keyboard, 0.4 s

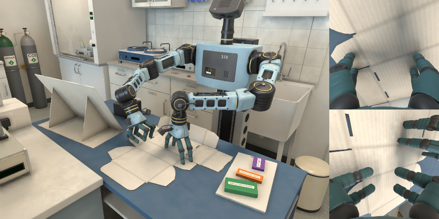R -79 492 844, 38 86 -33, 66 -51 -56, 34, tips 19 -25 110, 19 25 109, -19 25 109, -19 -25 110. L 57 512 801, 0 100 0, -48 0 88, 112, tips 18 66 131, 19 -66 131, -19 -66 131, -19 66 131. Base. Camera 1407, 0 38 93, 100 -1 0

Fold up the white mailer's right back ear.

R> a42 f8 w50 i2 q10 j3 L> x11
